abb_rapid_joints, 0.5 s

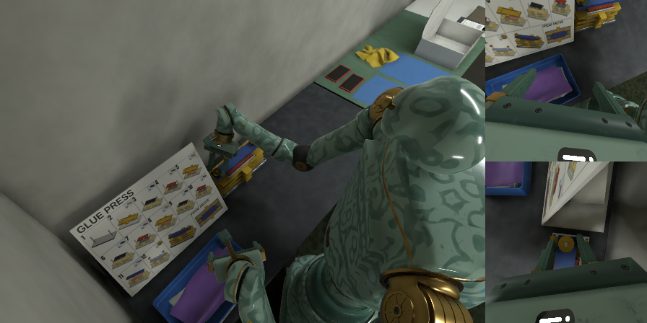R joints 38 0 13 79 150 139 -134, 541 -206 112, 11 49 -87, 98 -21 1, 40. L joints 27 35 -28 130 91 -103 24, 401 109 213, 27 -57 -78, -90 -44 1, 110. Torso joints 383. Base. Camera 315 383 992, 13 -59 -80, -98 -21 0
T_ROB_R: MoveAbsJ [38.1,-0.5,13.0,78.6,150.4,139.1,-134.1], vmax, fine, tool0;
T_ROB_R: g_MoveTo 40.1;
T_ROB_L: MoveAbsJ [27.5,35.5,-27.5,130.3,91.5,-103.5,23.5], vmax, fine, tool0;
T_ROB_L: g_MoveTo 110.0;
Set_torso [382.8];
Set_base [0.0,0.0,0.0];

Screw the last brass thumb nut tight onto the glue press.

T_ROB_R: MoveAbsJ [38.1,-0.5,13.1,78.6,150.6,138.8,-134.1], vmax, fine, tool0;
T_ROB_R: g_MoveTo 16.0;
